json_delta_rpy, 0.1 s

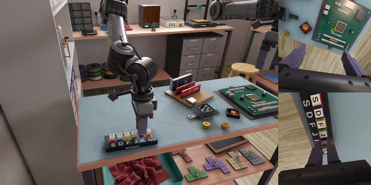R 479 -384 57, 0 0 -100, -97 23 0, 17. L 524 139 217, 0 0 -100, 0 100 0, 94. Base. Camera 908 -599 472, -78 38 -50, 43 90 0

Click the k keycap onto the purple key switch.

{"right": {"position": {"x": -1.0, "y": -0.5, "z": -4.0}, "grip": 0.00}}
